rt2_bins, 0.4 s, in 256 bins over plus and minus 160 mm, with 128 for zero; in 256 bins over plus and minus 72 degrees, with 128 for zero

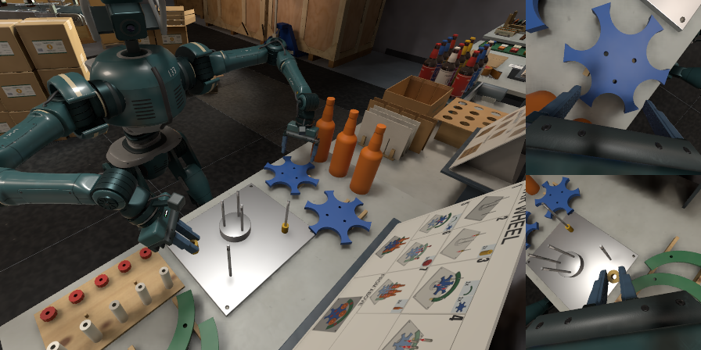R 554 -233 191, 40 40 -83, 70 -71 -1, 20. L 454 346 78, 4 -17 -99, -97 -25 0, 110. Base. Camera 905 -426 724, -48 59 -65, 76 65 3

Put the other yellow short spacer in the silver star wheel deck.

0 157 178 130 128 128 122 255 128 128 128 128 128 128 0 128 128 128
